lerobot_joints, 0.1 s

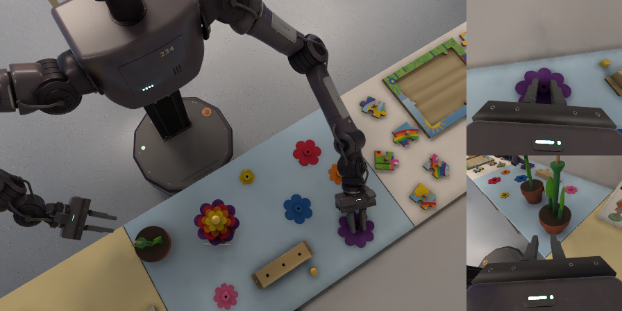R joints 20 118 -77 127 15 28 -119, 343 -329 121, 53 62 -58, 76 -65 0, 24. L joints 39 40 -45 59 -21 -2 -128, 739 307 22, 81 -27 -52, -32 -95 0, 24. Torso joints 719. Base. Camera 594 -74 1127, -23 15 -96, 53 85 0
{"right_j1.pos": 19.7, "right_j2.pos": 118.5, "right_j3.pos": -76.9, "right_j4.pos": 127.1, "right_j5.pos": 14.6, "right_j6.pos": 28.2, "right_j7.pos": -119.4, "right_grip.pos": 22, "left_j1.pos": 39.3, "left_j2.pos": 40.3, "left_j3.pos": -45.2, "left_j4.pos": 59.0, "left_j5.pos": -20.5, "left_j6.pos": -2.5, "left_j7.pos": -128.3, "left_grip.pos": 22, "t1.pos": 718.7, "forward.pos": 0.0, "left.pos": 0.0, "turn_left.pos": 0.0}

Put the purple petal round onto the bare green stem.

{"right_j1.pos": 19.7, "right_j2.pos": 118.5, "right_j3.pos": -76.9, "right_j4.pos": 127.1, "right_j5.pos": 14.6, "right_j6.pos": 28.2, "right_j7.pos": -119.4, "right_grip.pos": 22, "left_j1.pos": 39.3, "left_j2.pos": 41.6, "left_j3.pos": -44.7, "left_j4.pos": 61.9, "left_j5.pos": -21.4, "left_j6.pos": -4.1, "left_j7.pos": -127.0, "left_grip.pos": 0, "t1.pos": 718.7, "forward.pos": -0.1, "left.pos": 0.1, "turn_left.pos": 0.0}
